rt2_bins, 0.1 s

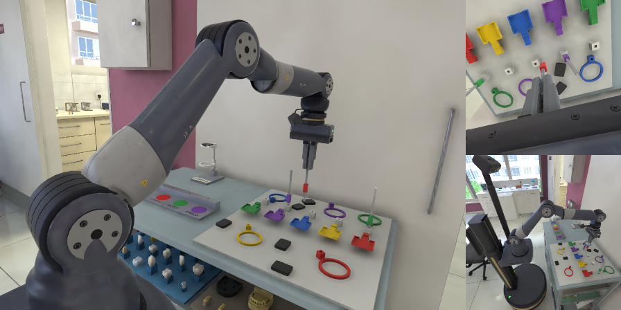R 649 -127 173, 0 0 -100, -1 100 0, 4. Base. Camera -121 -366 383, 81 53 -24, 55 -83 4

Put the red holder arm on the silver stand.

0 121 146 131 128 128 128 255 128 128 128
